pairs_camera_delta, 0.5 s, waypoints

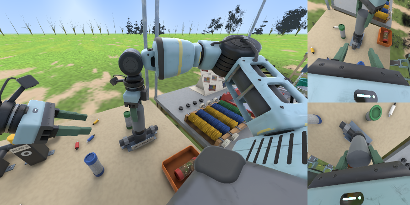R -69 46 434, 0 82 57, 13 -57 81, 57. L -215 65 316, 63 24 74, 60 45 -66, 60. Base. Camera 455, 0 -83 -56

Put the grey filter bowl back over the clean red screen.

R: position x=+0 y=+6 z=+2 rotation rx=+0.0 ry=+0.0 rz=+0.1 grip=-10 | L: position x=+0 y=+0 z=+0 | base forward=+0 left=+0 turn_left=+0.0
